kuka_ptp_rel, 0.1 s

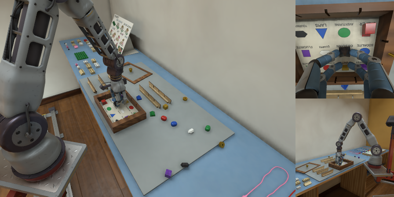R joints 22 29 125 0 27 -65, 713 -164 807, -1 1 -100, 73 68 0, 24, tips 18 -20 147, 18 20 147, -18 15 145, -18 -14 145. Torso joints 345. Base. Camera 53 -458 1402, 76 15 -63, 19 -98 0

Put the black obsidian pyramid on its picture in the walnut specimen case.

PTP_REL {A1 0.00, A2 0.23, A3 -0.07, A4 0.00, A5 -0.17, A6 -0.01}
GRIP(9.2)
